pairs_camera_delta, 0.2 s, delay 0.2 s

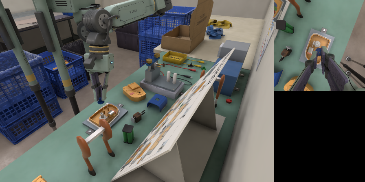R -129 15 604, -3 94 34, -97 -11 21, 9. Base. Camera 461, -3 -81 -58

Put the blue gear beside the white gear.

position x=-3 y=+27 z=+10 rotation rx=-0.4 ry=+0.4 rz=+0.8 grip=-2 | base forward=+0 left=+0 turn_left=+0.0
